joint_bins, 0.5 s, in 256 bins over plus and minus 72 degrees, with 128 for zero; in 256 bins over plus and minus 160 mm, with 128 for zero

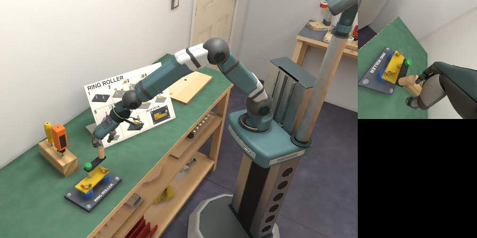R joints 11 35 92 12 -28, 701 -131 171, 5 -30 -95, 98 19 0, 26, tips 15 18 124, 15 75 125, 6 44 74. Torso joints 670. Base. Camera 916 920 1133, -37 -70 -62, -91 42 7

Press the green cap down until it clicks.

127 120 128 132 116 144 128 113 128 128 144 128 128 128 128 128 128 128 128
